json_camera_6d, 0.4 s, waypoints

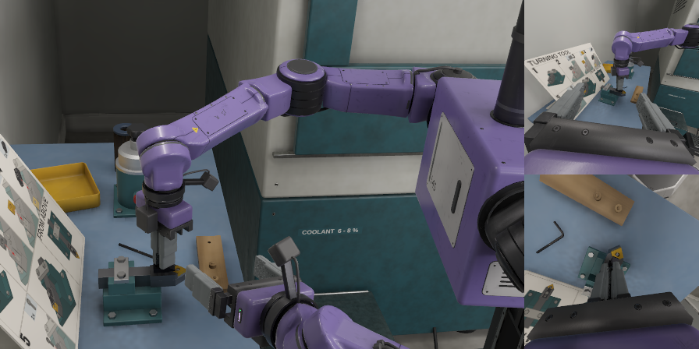R -171 145 1223, -7 86 50, 71 39 -58, 8. L -44 129 915, -54 -29 79, 83 -5 55, 94. Camera 842, 7 -87 -50
{"right": {"position": [-0.171, 0.145, 1.223], "rotation": [0.700, -0.316, 0.640, 0.711, 0.394, -0.583], "gripper": 0.008}, "left": {"position": [-0.044, 0.129, 0.915], "rotation": [0.121, -0.957, -0.264, 0.831, -0.048, 0.555], "gripper": 0.094}}

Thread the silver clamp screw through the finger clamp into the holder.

{"right": {"position": [-0.171, 0.145, 1.223], "rotation": [0.713, -0.305, 0.631, 0.697, 0.403, -0.593], "gripper": 0.023}, "left": {"position": [-0.044, 0.129, 0.915], "rotation": [0.120, -0.957, -0.264, 0.831, -0.048, 0.555], "gripper": 0.094}}
